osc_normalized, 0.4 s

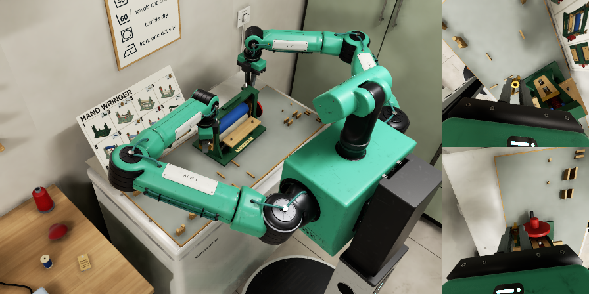R 666 -260 156, 0 0 -100, -99 -13 0, 16. L 514 114 157, 0 0 -100, 79 -62 0, 17. Camera -268 775 1267, 49 -46 -74, -67 -74 2

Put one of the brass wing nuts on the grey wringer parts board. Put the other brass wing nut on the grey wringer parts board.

[0.019, -0.031, -0.525, 0.000, 0.000, 0.000, 1.00, -0.017, 0.042, -0.531, 0.000, 0.000, 0.000, 1.00]
